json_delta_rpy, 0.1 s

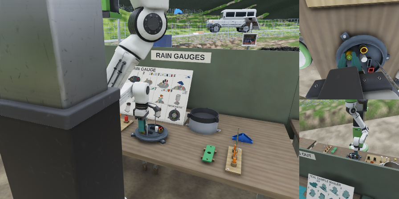R 554 122 41, 0 0 -100, 100 7 0, 19. Base. Camera -340 -272 548, 88 35 -33, 36 -93 0

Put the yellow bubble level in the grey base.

{"arm": {"position": {"x": -0.1, "y": 0.3, "z": -1.5}, "grip": 0.14}}
